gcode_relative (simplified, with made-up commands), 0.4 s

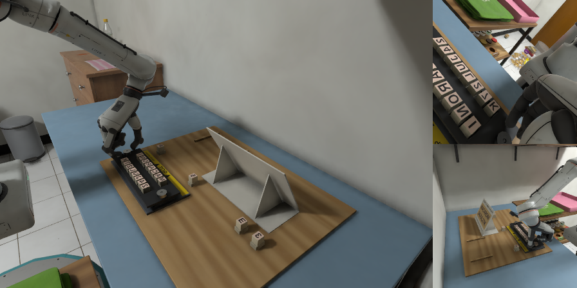R 485 -7 40, 0 1 -100, -94 -34 -1, 21, tips 24 37 154, 24 97 157, 9 62 105, -14 57 94, -30 55 85. Base. Camera 295 -808 511, 51 71 -49, 82 -58 0

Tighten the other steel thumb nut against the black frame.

G91 G1 X-0.8 Y-1.4 Z0.7 A0.1 B-0.1 C39.8 S21.2
